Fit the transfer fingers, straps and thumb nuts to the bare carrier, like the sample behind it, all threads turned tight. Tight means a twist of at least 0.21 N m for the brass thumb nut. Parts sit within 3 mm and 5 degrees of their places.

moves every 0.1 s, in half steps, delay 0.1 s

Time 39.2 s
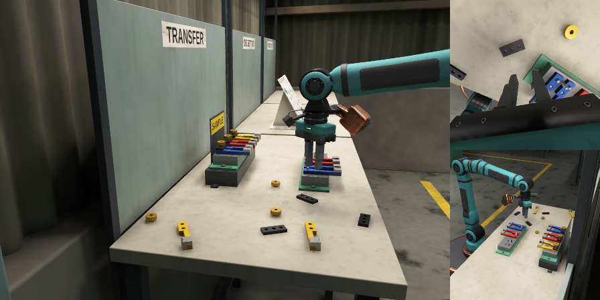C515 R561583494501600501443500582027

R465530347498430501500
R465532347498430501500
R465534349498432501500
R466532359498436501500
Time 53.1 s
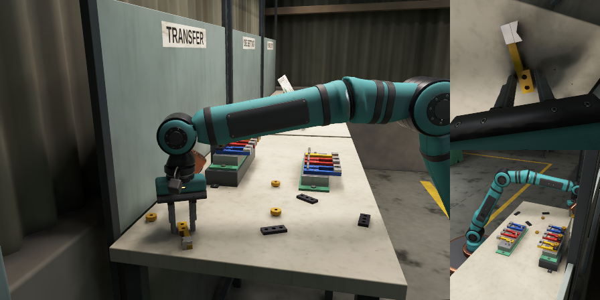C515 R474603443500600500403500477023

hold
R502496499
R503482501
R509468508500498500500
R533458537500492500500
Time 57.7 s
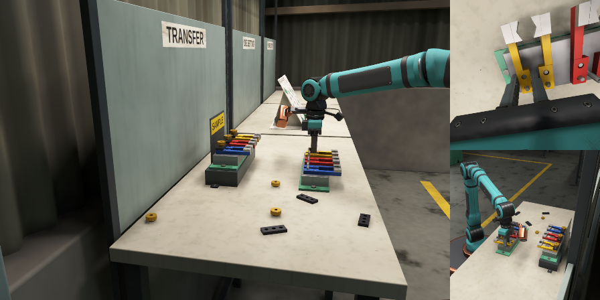C515 R579593568501600500477500403022

R502498499501500502510
R502498499501500502505
hold
hold
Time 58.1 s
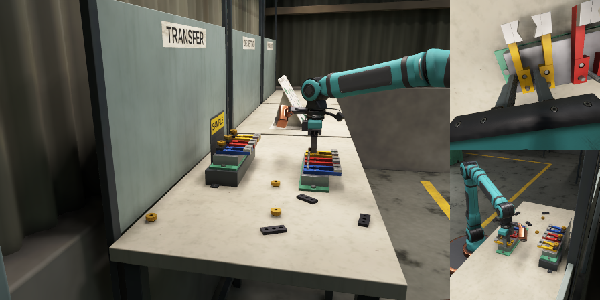C515 R578593569500600500477500403032

hold
hold
hold
hold
R502484499
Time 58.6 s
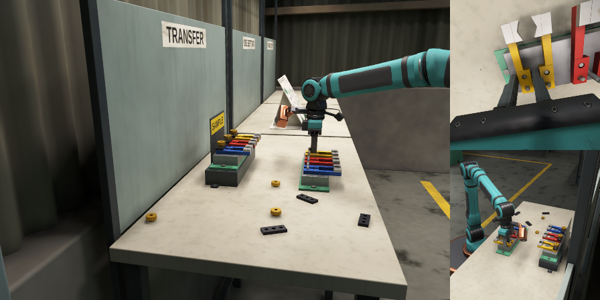C515 R579593569500600500477500403027

R502462499
R501424496
R501388489500502500500
R491382461500508500500
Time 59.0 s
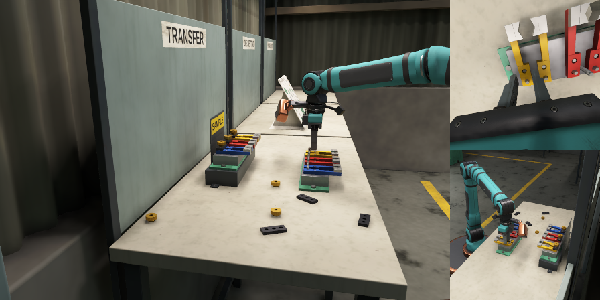C515 R578585568500600500477500403027

R479412416500520500500
R467456374500528500500
R460488353500534500500
R460508347500536500500
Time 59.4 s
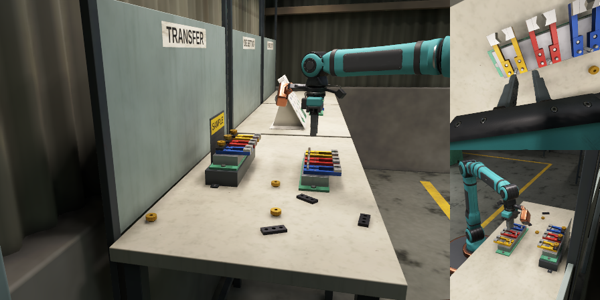C515 R574571553500600500465500406027

R459520349500536500500
R459530349500534500500
R460536351498534501500
R460544351498534501500
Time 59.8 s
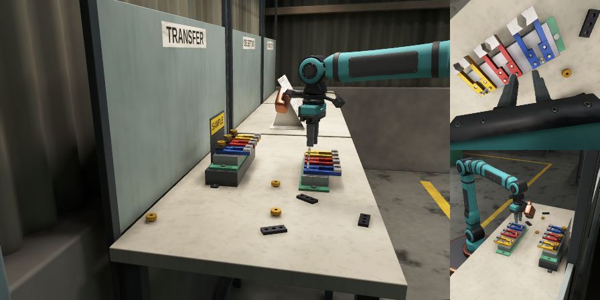C515 R567575527501600501446501416027

R463548354499534503500
R461558357499534503500
R463568363498532501500
R468572384498526501500
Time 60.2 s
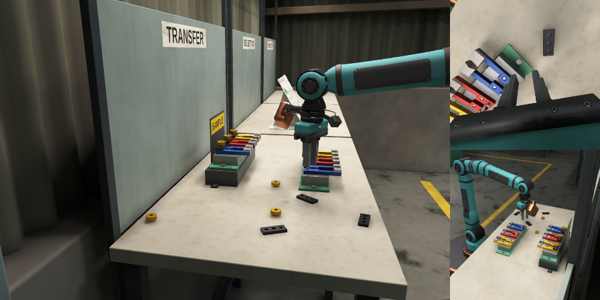C515 R560584502500600501429501429027

R479568418498518501500
R491550453498512501500
R498528480
R500510494
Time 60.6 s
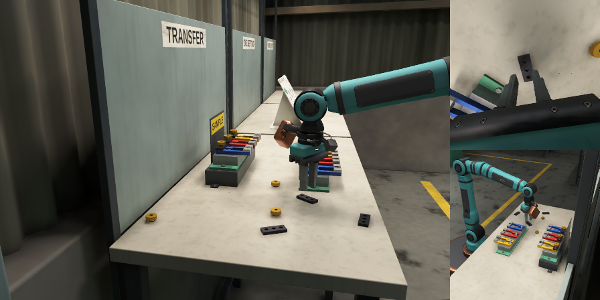C515 R556596488501600500422501438027

hold
hold
R500516500501498502511
R499532498
R499538498
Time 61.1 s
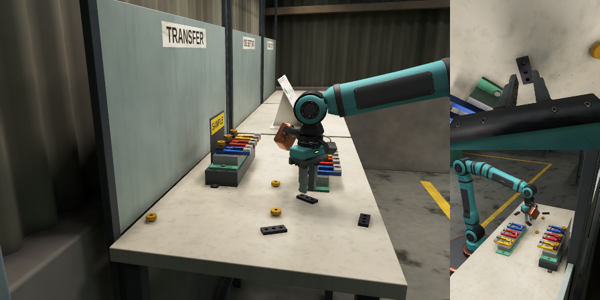C515 R556597488500600500422500438032

R501528497500500500500
R502514499
hold
hold
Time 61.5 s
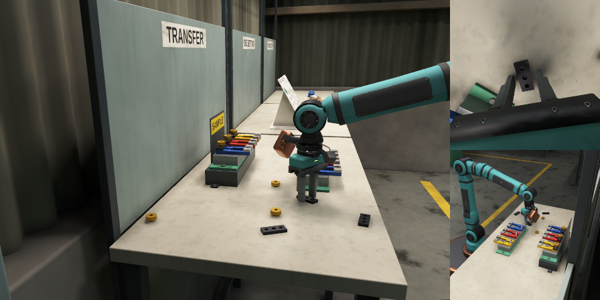C515 R556603487500600500422500437038

hold
R502498499500500500462
hold
hold
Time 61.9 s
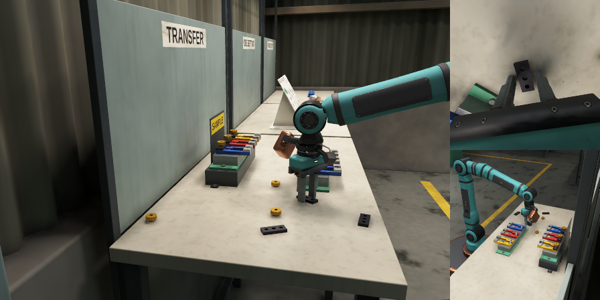C515 R556603488500600500422500437025

hold
R502494499
R503476501500502500500
R505450509500508500500
R510420537500530500500
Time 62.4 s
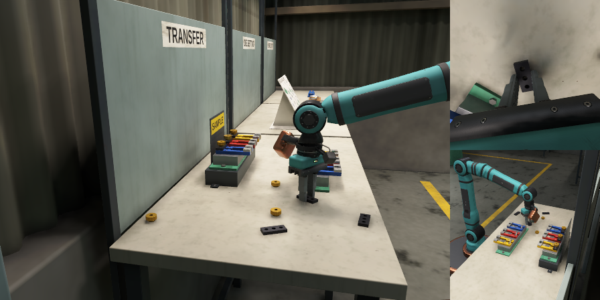C515 R556602488500600500422500438024

R517400570500554500500
R525398601500578500500
R529408619502590499500
R532436629502598499500
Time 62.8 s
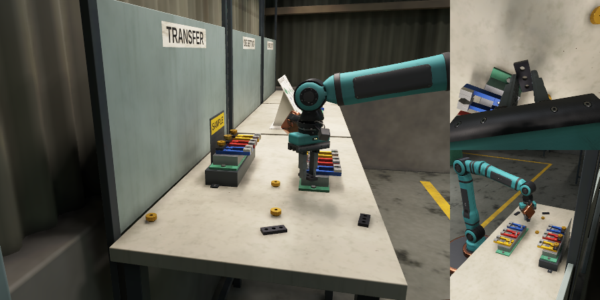C515 R558587498500600499408499462024

R531466627501598497500
R524506593501572497500
R513532553501540497500
R506532519502514499500
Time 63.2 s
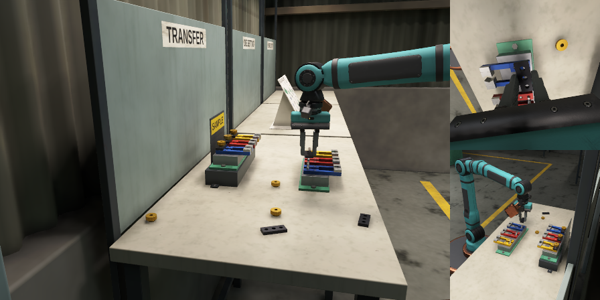C515 R562579519500600499401500517024

R503518503
hold
hold
hold
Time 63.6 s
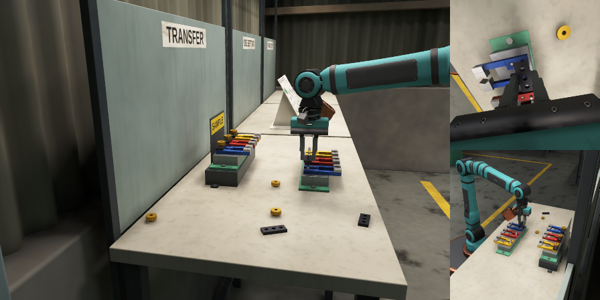C515 R563584522500600500403500523024

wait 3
R503496497
hold
hold
R501500497
R501504497
R501508497
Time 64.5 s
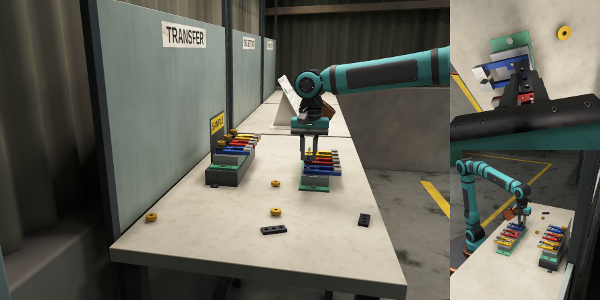C515 R563584521500600500403500523024

R502510499
R502514499
R502518499
R502520499
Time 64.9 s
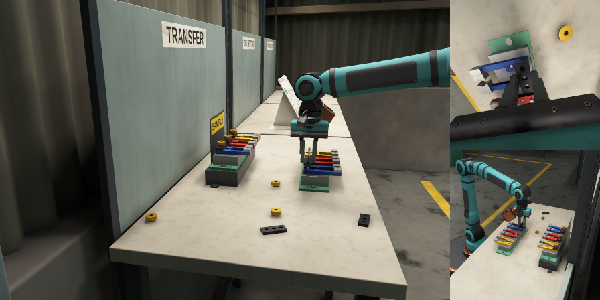C515 R563587521500600500403500523024

R502518499
R501512497
R501506497
hold
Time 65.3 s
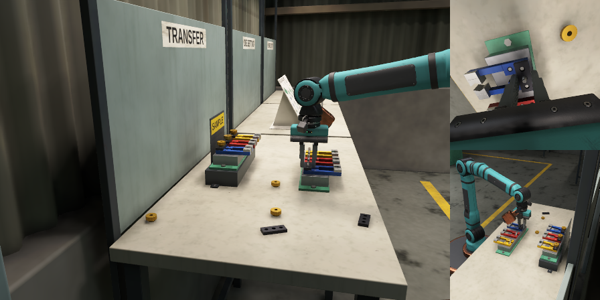C515 R563590522500600500403500523024

hold
R502498499500500500514
hold
hold
hold
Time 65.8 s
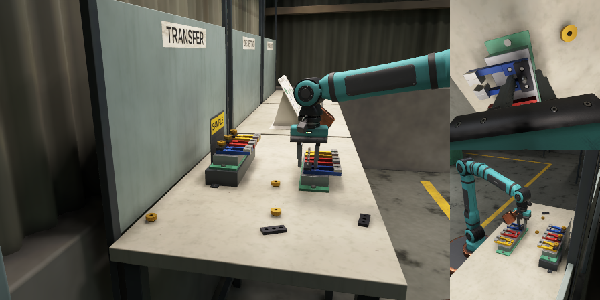C515 R563590522500600500403500523038

R501486497
R501468497
R504434492
R506398485
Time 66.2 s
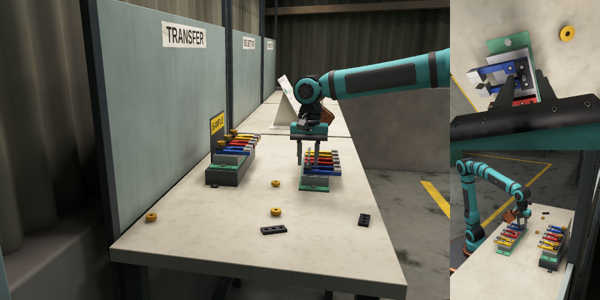C515 R563587521500600500403500523038

R515398455500504500500
R528436411500508500500
R540484371500512500500
R547518354500512500500
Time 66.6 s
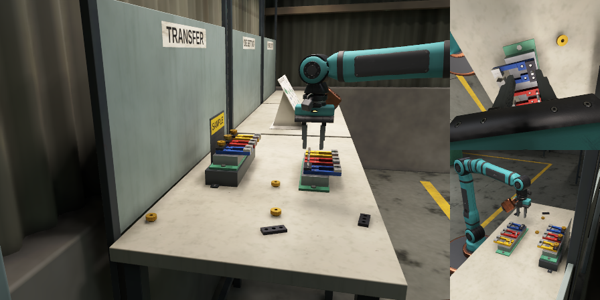C515 R566573512500600500404500526038

R546536352500512500500
R545546355500512500500
R544554357498512501500
R544558357498512501500
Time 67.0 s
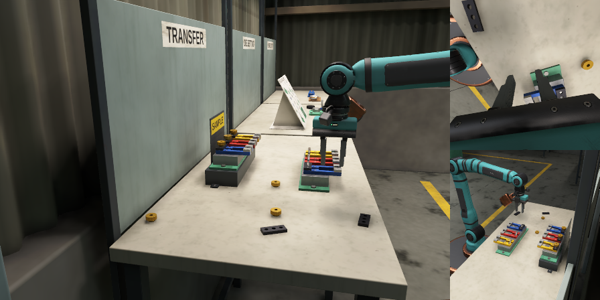C515 R573579486500600501406500534038

R542562360498512501500
R542564364498510501500
R538560384498508501500
R529550415498506501500
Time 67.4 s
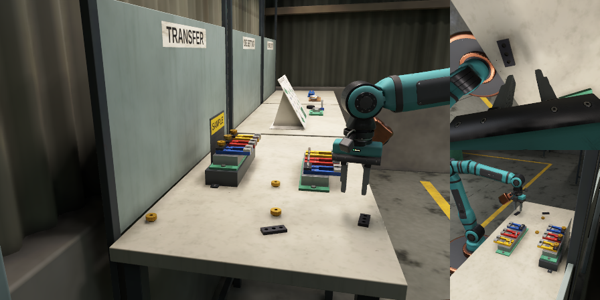C515 R581590462500600501408500540038

R519534448
R508518474497502499500
R503506491
hold
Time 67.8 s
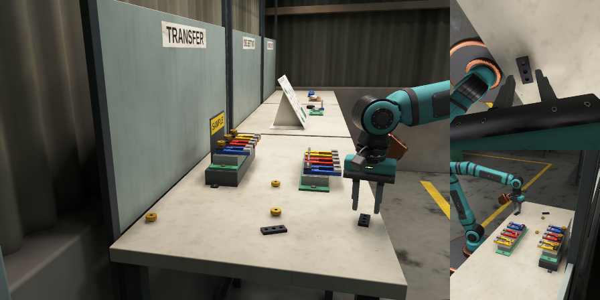C515 R584596453500600501409500542038

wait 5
R501498502
hold
hold
hold
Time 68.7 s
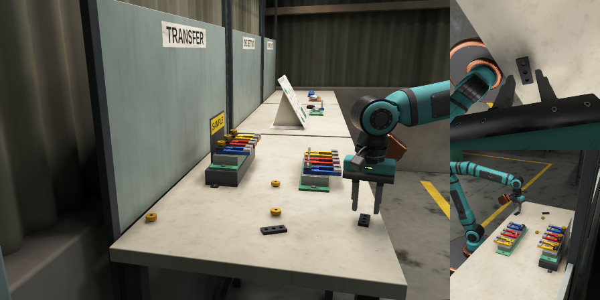C515 R583596453500600500409500542038

R503518501
R503534501500502500500
R503538501
R503528501
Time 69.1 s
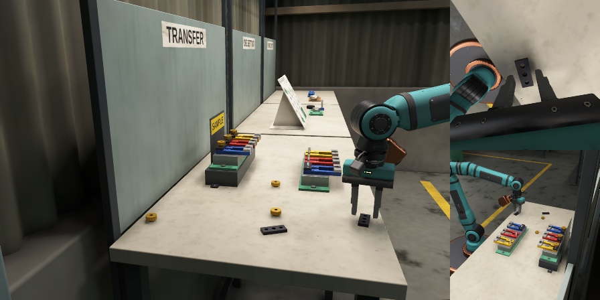C515 R583600453501600500410501543038

hold
R502506499
R502500499
hold
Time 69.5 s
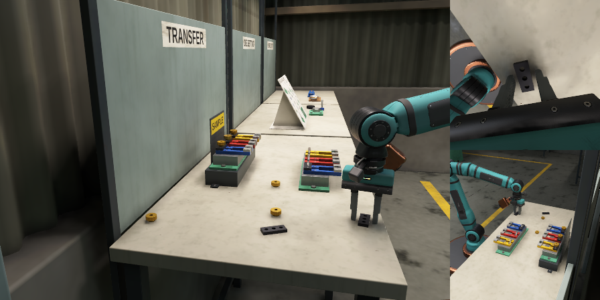C515 R583603453501600500410500543038

hold
R502498499501500502462
hold
hold
R503498501
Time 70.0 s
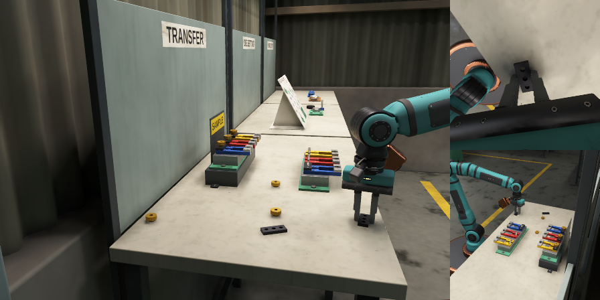C515 R583603453500600500410500543023

R503490501
R503476501
R499458521500498500500
R492444558500496500500
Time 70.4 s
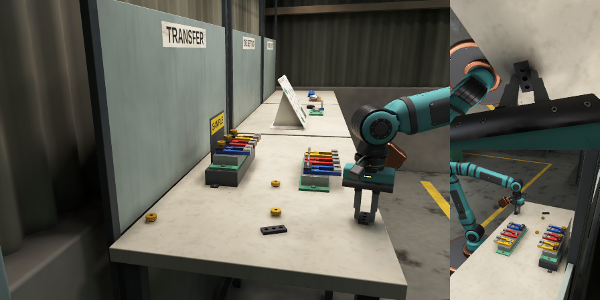C515 R584601453500600500410500543024

R483440596500494500500
R480444626500492500500
R477450642502492499500
R478456650502490499500
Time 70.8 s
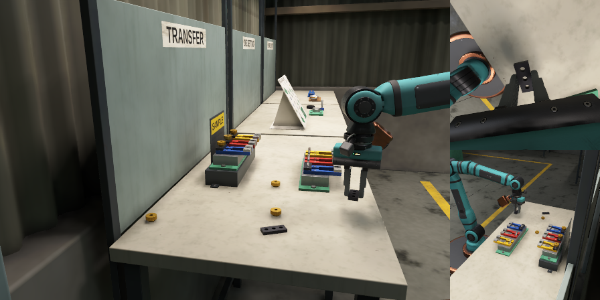C515 R580591470500600499408500539024

R477460653502490499500
R477464655502490499500
R478468657503490501500
R478472657503490501500
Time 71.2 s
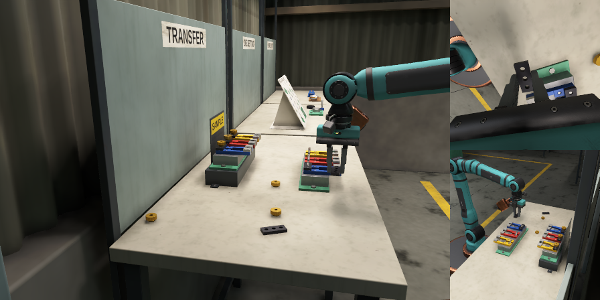C515 R576584497500600499406501534024

R478476657503490501500
R476478657502490499500
R476486651502490499500
R477496642502492499500
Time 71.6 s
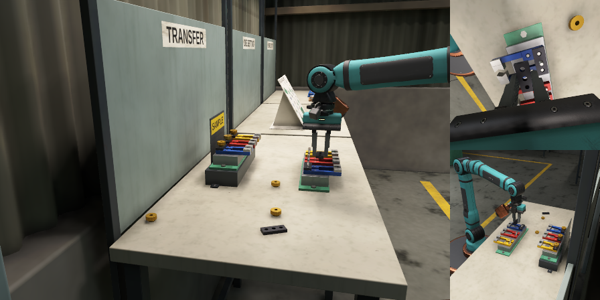C515 R571580524500600499404500527024

R484510613502494499500
R491522570
R498524532
R501514508503498501500
